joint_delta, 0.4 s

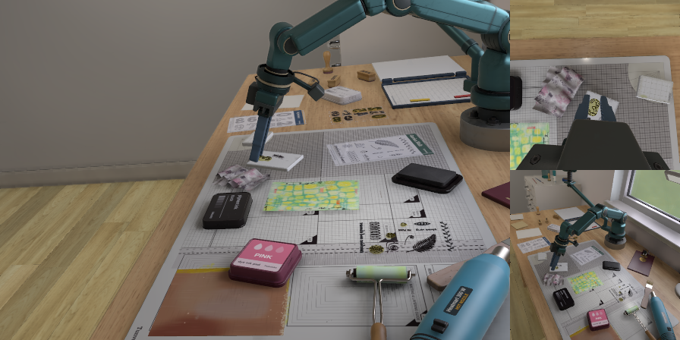R joints 9 61 52 -11 50 31, 454 -145 30, 28 -19 -94, -56 -83 0, 20. Camera 712 775 412, -24 -88 -40, -94 31 -12

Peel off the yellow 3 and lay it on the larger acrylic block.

R501506499500493500497
